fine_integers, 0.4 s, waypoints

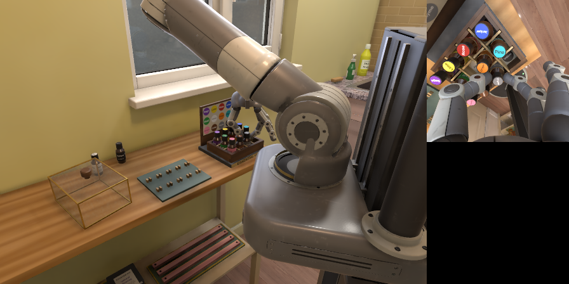R 241 -447 91, -5 0 -100, -98 -18 5, 21, tips 0 -24 175, 30 96 176, 0 21 177, -30 96 176. Base. Camera 117 515 543, 23 -86 -45, -97 -25 -1
24127,-44727,9149,23960,-19875,-638,2147,0,-2420,17501,3034,9601,17617,0,2057,17709,-3034,9593,17628,0,0,0

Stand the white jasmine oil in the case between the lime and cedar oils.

26105,-43607,13003,23875,-19974,-656,5224,0,-3779,17551,3034,11785,16230,0,3647,17809,-3034,12018,16065,-3,0,3
